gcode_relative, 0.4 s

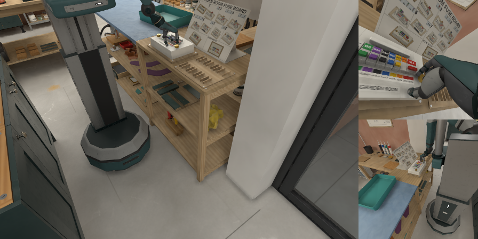R 278 437 943, 0 0 -100, 48 88 0, 25, tips 15 19 125, 15 77 126, 6 43 74. Base. Camera 1340 -216 1486, -61 39 -68, 57 82 -3

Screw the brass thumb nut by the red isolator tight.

G91 G1 X7.9 Y6.0 Z-0.1 A0.0 B0.0 C-0.5 S26.1
M100 (index) -0.6 -2.5 -0.6
